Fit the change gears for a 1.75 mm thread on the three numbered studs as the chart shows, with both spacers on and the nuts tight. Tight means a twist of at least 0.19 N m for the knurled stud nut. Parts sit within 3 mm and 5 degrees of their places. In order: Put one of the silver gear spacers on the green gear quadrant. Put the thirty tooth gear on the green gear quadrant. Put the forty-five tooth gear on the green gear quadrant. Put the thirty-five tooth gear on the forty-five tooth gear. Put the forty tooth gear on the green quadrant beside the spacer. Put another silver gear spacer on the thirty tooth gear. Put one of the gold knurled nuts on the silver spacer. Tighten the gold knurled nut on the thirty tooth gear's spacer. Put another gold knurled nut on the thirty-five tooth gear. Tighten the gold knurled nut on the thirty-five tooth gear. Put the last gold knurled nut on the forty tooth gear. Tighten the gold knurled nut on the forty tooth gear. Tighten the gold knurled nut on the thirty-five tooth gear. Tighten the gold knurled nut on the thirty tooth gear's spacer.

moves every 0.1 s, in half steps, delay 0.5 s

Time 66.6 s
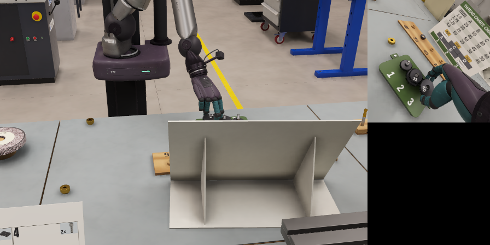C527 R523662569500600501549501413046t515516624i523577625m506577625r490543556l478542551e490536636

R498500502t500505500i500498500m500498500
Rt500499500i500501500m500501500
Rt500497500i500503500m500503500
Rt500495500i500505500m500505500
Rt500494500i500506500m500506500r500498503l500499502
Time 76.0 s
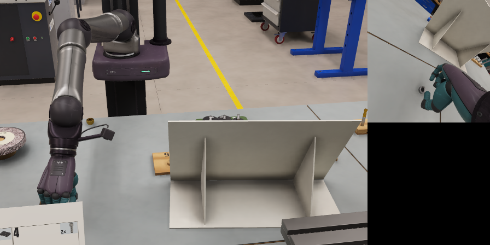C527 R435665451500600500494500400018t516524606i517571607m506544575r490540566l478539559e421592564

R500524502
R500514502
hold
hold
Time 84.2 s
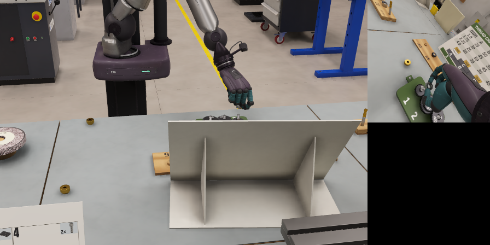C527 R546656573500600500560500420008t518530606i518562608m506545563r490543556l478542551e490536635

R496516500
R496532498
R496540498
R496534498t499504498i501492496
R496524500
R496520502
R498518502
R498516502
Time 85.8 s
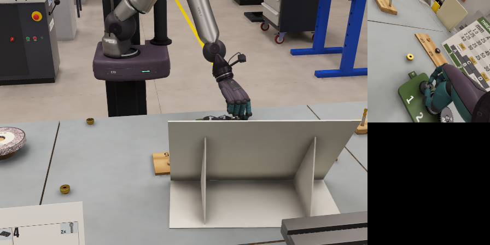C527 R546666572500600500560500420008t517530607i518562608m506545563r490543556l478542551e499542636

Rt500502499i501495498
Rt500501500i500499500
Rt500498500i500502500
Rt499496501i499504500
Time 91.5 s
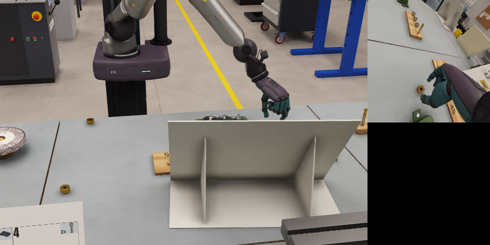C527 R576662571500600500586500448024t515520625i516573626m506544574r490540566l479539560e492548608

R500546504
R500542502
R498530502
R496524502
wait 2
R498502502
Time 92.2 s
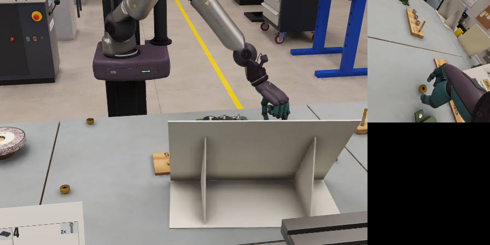C527 R576666571500600500586500448024t515520625i516573626m506544574r490540566l479539560e495550609

hold
hold
hold
Rt500512500i500488500
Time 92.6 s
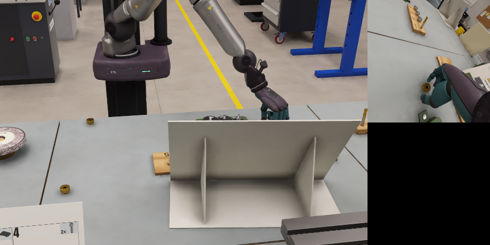C527 R576671571500600500586500448024t515520625i516573626m506544574r490540566l479539560e498553609

hold
Rt500512500i500488500
R498498502t500504499i500495499
Rt501508497i501491497m500500498r500500498l500500498
Rt501513495i502486494m500500497r500500497l501500497
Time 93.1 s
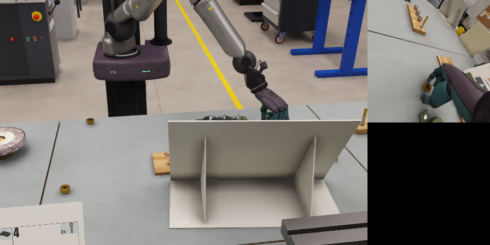C527 R576671571500600500586500448024t515520625i516573626m506544574r490540566l479539560e499553610

Rt501515495i502486495
Rt501516496i502486496m500500497r500500497l501501497
Rm500500497r500500497
Rt501515496m500500497l500500498
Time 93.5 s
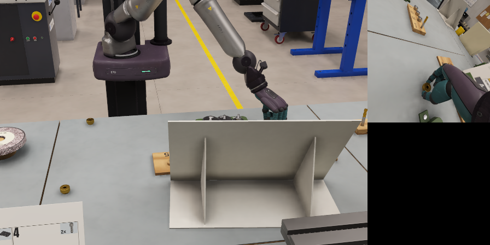C527 R576671571500600500586500448010t515529625i515564626m506544574r490540566l479539560e499553610

Ri502485495m500500497r500500497l500500498
hold
R498494502m500500497r500501497l500501498
R498482502
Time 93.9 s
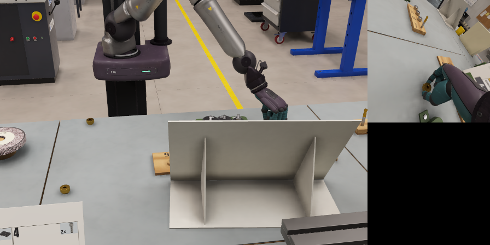C527 R576671571500600500586500448009t515529624i515563625m507544571r490540563l479539557e499553610

R496464502m500500497l500501498
R492434502496506494500m500500497r499501499
R480410503493514488500
R456398506491524486500
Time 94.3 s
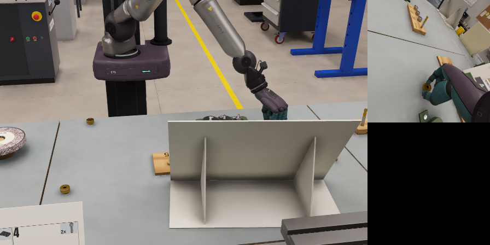C527 R576671571500600500586500448009t515530624i515563625m507544568r491540559l479540554e499553610

R426400508491530486500m500501499r500501499l500501499
R396426507496538494500
R376454504502540502500
R380484502508538508500
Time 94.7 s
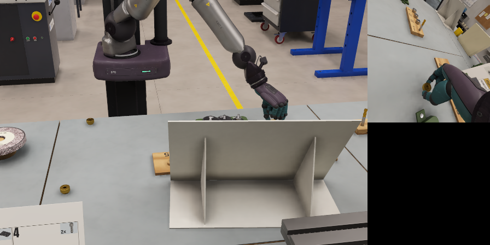C527 R575666571501600499585498447009t515530624i515563625m507544564r490541557l478541552e496550610

R396502501512532511500
R424514502510524510500
R450518502508516508500
R472516503
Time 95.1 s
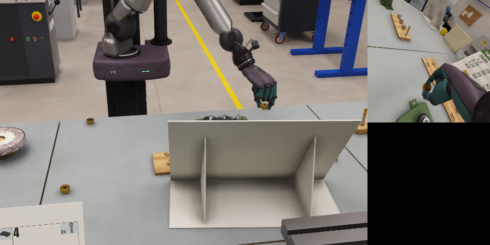C527 R564651572507600494575491434009t515530624i515563625m507545563r490542556l478542551e492539628

R486510501504506502500
R492504502502502502500
hold
R498500502
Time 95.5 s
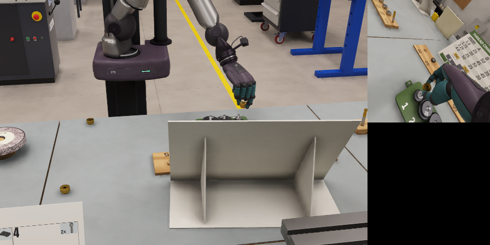C527 R549651572502600498563498422009t515530624i515563625m507545563r490542556l478542551e487534635

hold
hold
R498510500
R498520500
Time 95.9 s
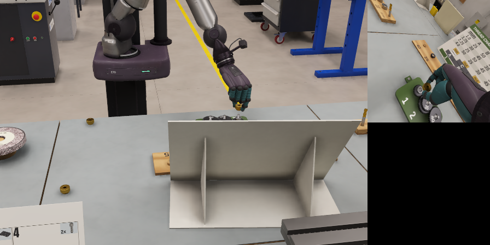C527 R546653573500600500560500420009t515530624i515563625m507545563r490542556l478542551e488534634

R500526500
R500526502
R498522502
R498520502
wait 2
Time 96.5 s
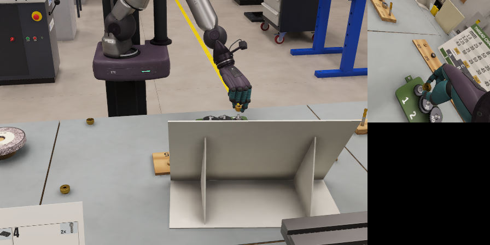C527 R546655572500600500560500420009t515530624i515563625m507545563r490542556l478542551e489535634

R498502500
hold
hold
Rt501508498i501493498m500500501r500500501l500500501
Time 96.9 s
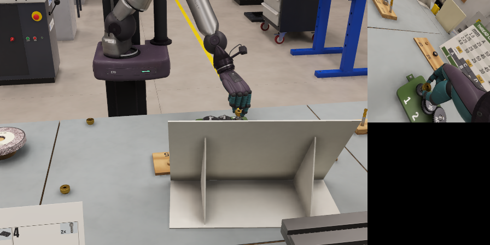C527 R546659572500600500560500420010t515529624i515563625m507545563r490542556l478542551e492538634

Rt500496500i500504500m500500502r500499502
Rt498496500i501505500m500500503r500499503l500499502
Rt493497500i506503500m500500503l501499502
Rt488502500i512498500r500500502l501499502
Rt486506500i514494500m500500502r500500502
Rt490508500i509493500l500500501
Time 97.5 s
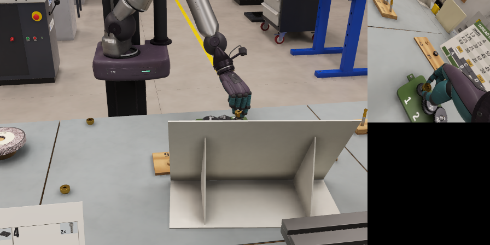C527 R546660572500600500560500420010t515528624i515563625m507545563r490542557l478542551e493538635

Rt499510500i501491499m500500502l500500501
Rt508513499i495487497r500500501
Rt512515498i492485495
Rt514509499i494489496r500500501l500500501
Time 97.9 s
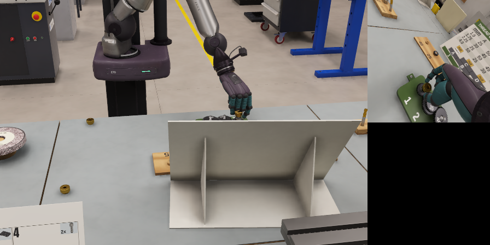C527 R546660572500600500560500420014t506526624i524565625m507545566r490541560l478541554e493538634

Ri494489496
Rt513509498i494489495
Rt513510497m500500501
Rt513512496i494488494
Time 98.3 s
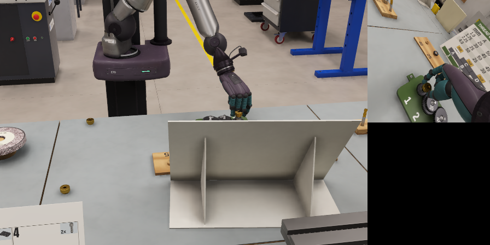C527 R546660572500600500560500420001t501535625i529557625m507545568r490541561l478541555e493538634

Ri495487495
Rt512515495i495487494r500500501
Rt511516495
Ri498486495
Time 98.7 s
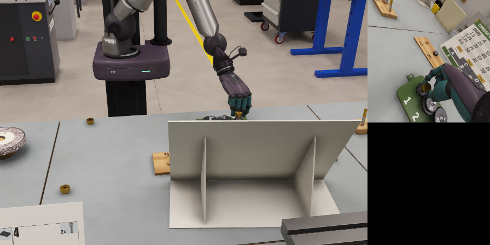C527 R546660572500600500560500420005t505532625i525559626m507545568r490541562l478541556e493538634

Rt503499499i498501500
Rt501496499i498504500
Ri500505500
Rt496498500i504503500
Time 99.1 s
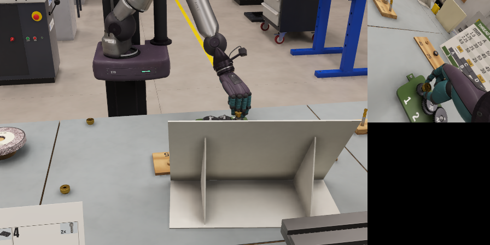C527 R546660572500600500560500420009t511529625i519562625m507545569r490541562l478541556e493538634

Rt490501500i510500500
Rt486505500i513495500
Rt488507500i512493500
Rt496509500i505491499
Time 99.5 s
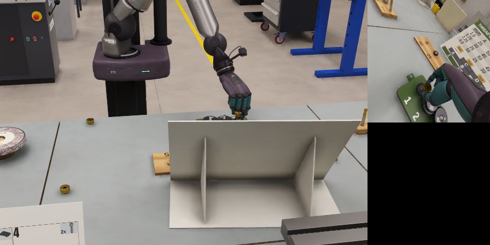C527 R546660572500600500560500420014t514526624i515565625m507545569r490541563l478541556e493538634

Rt505512500i497488498
Rt511515499i492485496
Rt513510499i493489496
Rt513509499
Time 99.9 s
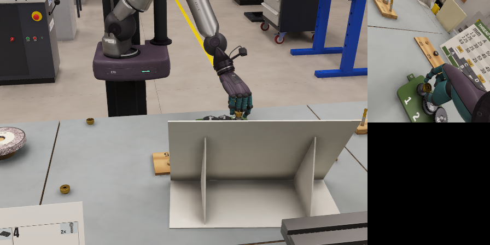C527 R547660572500600500560500420012t503527624i527564625m507545569r490541563l478541556e493538635

Rt513509498i494489495
Rt512511497i494489495
Rt512512496i494488495
Rt512513496i494488495
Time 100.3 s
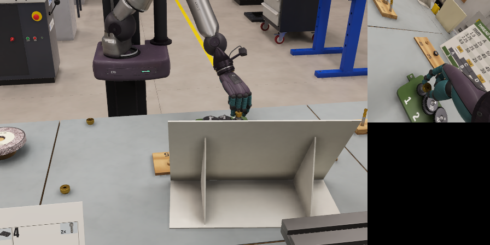C527 R546660572500600500560500420001t502535625i528557625m507545569r490541563l478541556e493538635

Rt512515495
Rt511516495i496486495
hold
Rt503500499i496501499
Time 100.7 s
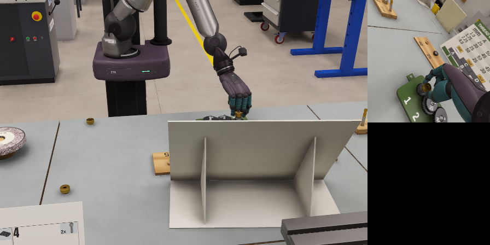C527 R546660572500600500560500420006t506531625i525560626m507545569r490541563l478541556e493538634

Rt501498499i498503499
Rt501496499i499505499
Rt498497500i502504500
Rt493500500i508501500
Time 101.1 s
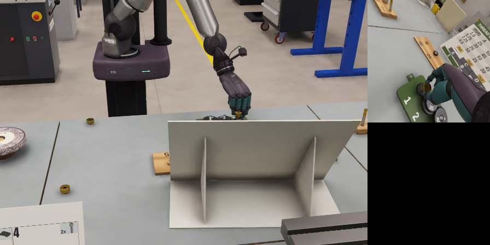C527 R546660572500600500560500420010t513529625i518562626m507545569r490541563l478541556e493538634

Rt487504500i512497500
Rt486507500i513493500
Rt492508500i508492500
Rt501511500i500490499
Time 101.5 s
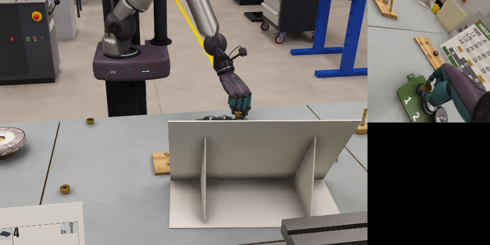C527 R546660572500600500560500420015t514526624i515566625m507545569r490541563l478541556e493538635

Rt510514499i494486497
Rt512514498i492485495
Rt513509499i493489496
Rt513509499
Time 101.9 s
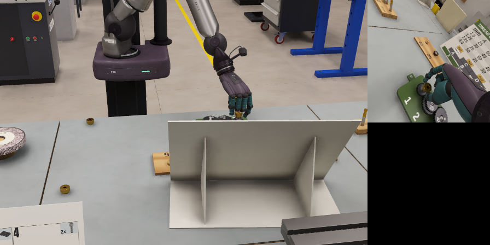C527 R546660572500600500560500420010t500529624i529563625m507545569r490541563l478541556e493538635

Rt514509498i494489495
Ri494489495
Rt514512496i494488494
Ri494487494
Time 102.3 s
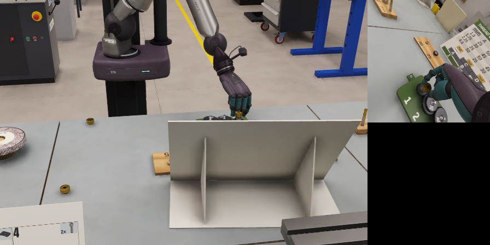C527 R546660572500600500560500420001t502535624i528557625m507545569r490541563l478541556e493538635

Rt513515495
Ri497486495
hold
Rt502499499i498502500
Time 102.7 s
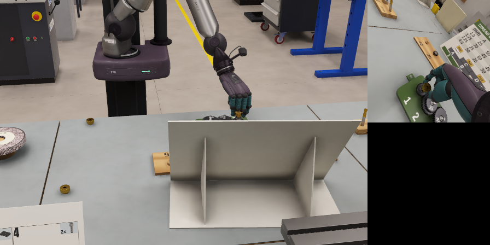C527 R546660572500600500560500420006t506532625i524560626m507545569r490541563l478541556e493538634

Rt500496499i500505500
Ri501505500
Rt495498500i506502500
Rt489502500i511498500
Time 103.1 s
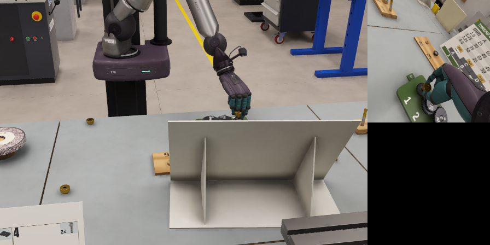C527 R546660572500600500560500420010t514529625i516562625m507545569r490541563l478541556e493538634

Rt485506500i513494500
Rt489508500i510493500
Rt497509500i503491499
Rt507513499i496488497
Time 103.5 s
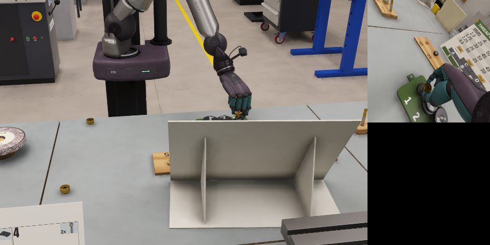C527 R547660572500600500560500420015t514525624i516567625m507545569r490541563l478541556e493538635

Rt512515498i492485495
Rt513509499i493489496
Rt513508499
Rt513509498
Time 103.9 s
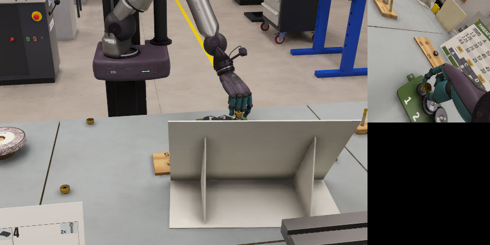C527 R546660572500600500560500420007t499531625i530561626m507545569r490541563l478541556e493538635

Rt513510497i494489495
Rt513512497i494488495
Rt513513496i494488494
Rt512515495i495487494
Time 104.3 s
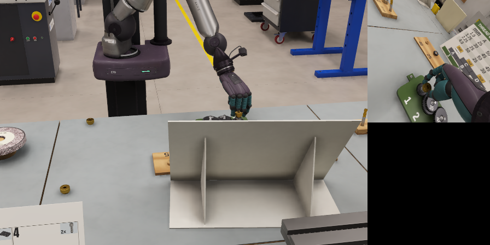C527 R546660572500600500560500420002t502535625i527558625m507545569r490541563l478541556e493538635

Rt511516495
Ri498485495
Rt503500499i498501500
Rt501497499i499504500
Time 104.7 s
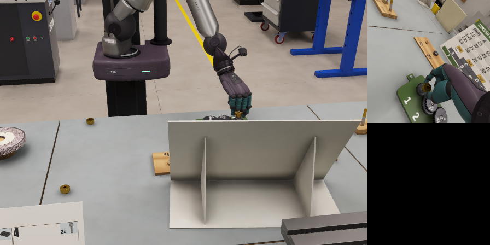C527 R546660572500600500560500420007t508530625i523561626m507545569r490541563l478541556e493538634

Rt500496499i500505500
Rt497497500i503503500
Rt491500500i508500500
Rt487505500i513496500
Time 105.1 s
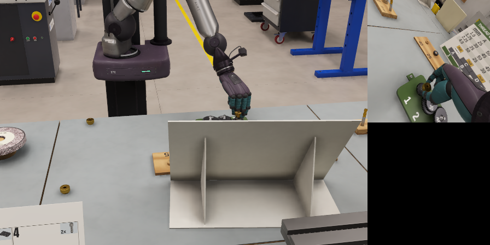C527 R546660572500600500560500420010t514529625i516562625m507545569r490541563l478541556e493538634

Rt487508500i513493500
Rt494509500i507492500
Rt503511500i498489498
Rt510514499i492486496
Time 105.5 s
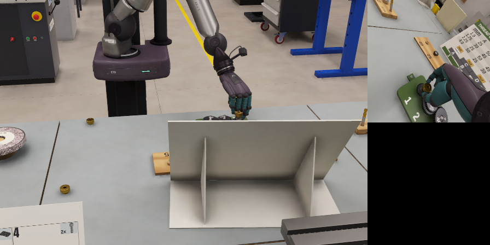C527 R547660572500600500560500420016t511525624i519567625m507545569r490541563l478541556e493538635

Rt512514498i492486495
Rt513509499i494489496
hold
Rt514509498i495489495
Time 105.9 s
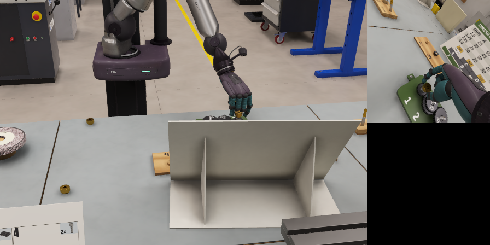C527 R546660572500600500560500420005t500533624i531559625m507545569r490541563l478541556e493538635

Rt514511497i494488495
Rt514512496i494488494
Rt513514495i494487494
hold
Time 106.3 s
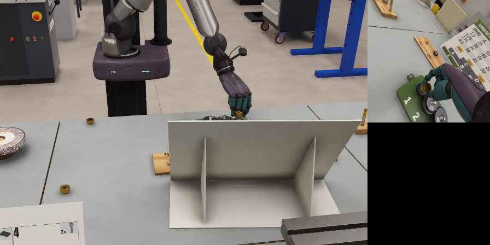C527 R546660572500600500560500420002t503534625i527558626m507545569r490541563l478541556e493538635

Rt510516495i496486495
hold
Rt502498499i497503500
Rt501496499i500505500
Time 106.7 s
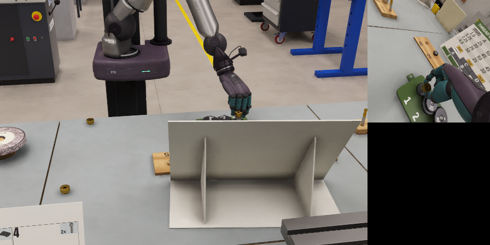C527 R546660572500600500560500420008t508530625i522561626m507545569r490541563l478541556e493538634

Rt499496500i502505500
Rt494499500i507502500
Rt488503500i511498500
Rt486507500i513494500
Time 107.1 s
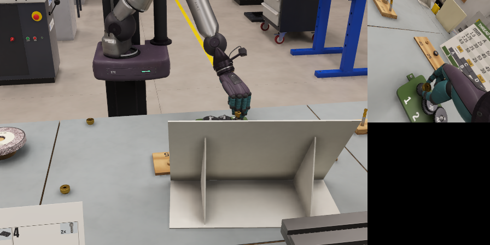C527 R546660572500600500560500420010t515529625i515562625m507545569r490541563l478541556e493538634

Rt490508500i509492500
R498500502t499510500i502490499
Rt508513499i495487497
Rt512515498i492485495
